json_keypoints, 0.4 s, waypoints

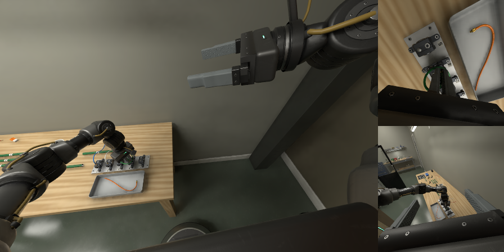R 388 -81 1526, 41 86 -29, 91 -41 7, 110. L 564 293 918, 0 0 -100, -75 66 0, 7. Base. Head -9 47. Camera 129 -13 1628, 68 -11 -73, -16 -99 0
{"right": {"points": [338.3, -184.8, 1561.0, 328.5, -54.5, 1521.4, 446.7, -107.8, 1530.6]}, "left": {"points": [563.8, 293.3, 1038.1, 554.0, 302.1, 918.1, 574.0, 284.5, 918.1]}, "base": [0.0, 0.0, 0.000], "head": [-0.159, 0.814]}

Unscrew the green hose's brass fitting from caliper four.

{"right": {"points": [338.2, -185.0, 1560.9, 328.4, -54.8, 1521.4, 446.7, -108.0, 1530.6]}, "left": {"points": [564.0, 293.3, 1038.0, 544.1, 308.1, 918.0, 584.1, 278.6, 918.0]}, "base": [0.2, 0.0, 0.000]}
